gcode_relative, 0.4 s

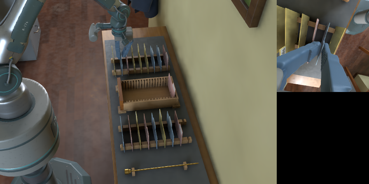R 519 222 89, -1 0 -100, -99 13 2, 8. Base. Camera 305 -898 1041, 18 66 -73, 97 -26 1

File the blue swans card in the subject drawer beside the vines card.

G91 G1 X-0.4 Y-0.6 Z-0.5 A0.0 B0.0 C0.0 S0.0
